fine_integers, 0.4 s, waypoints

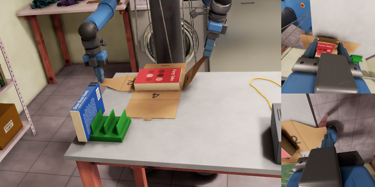R 438 -226 26, 1 5 -100, -3 -100 -5, 1. L 451 243 149, -1 -28 -96, 100 -2 0, 68. Base. Camera 1681 292 700, -83 -23 -51, -19 97 -13
43831,-22557,2581,-30873,415,-125,65,45078,24325,14925,20925,20485,-2992,6773,0,0,0

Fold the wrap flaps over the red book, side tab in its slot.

43867,-21672,2471,-35629,444,23,33,44874,15510,18505,19530,18943,-5301,8372,-7,10,2
